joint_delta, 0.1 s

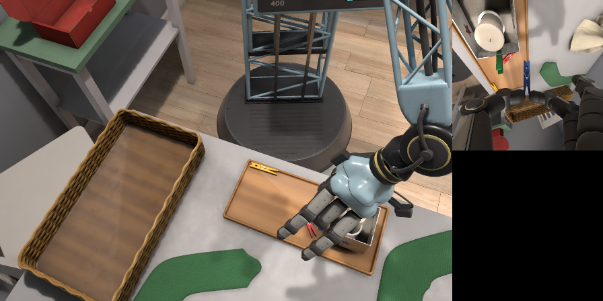R joints -3 38 12 103 -47 57 77, 719 0 163, 3 -52 -85, 86 -43 29, 5, tips 0 -16 158, 30 94 176, 0 12 160, -30 95 176. Torso joints 512. Camera 1000 -106 889, -49 -9 -87, -3 100 -9

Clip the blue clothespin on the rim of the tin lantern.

R457551494422506617461495t500504498i500500500m500494497r500501500
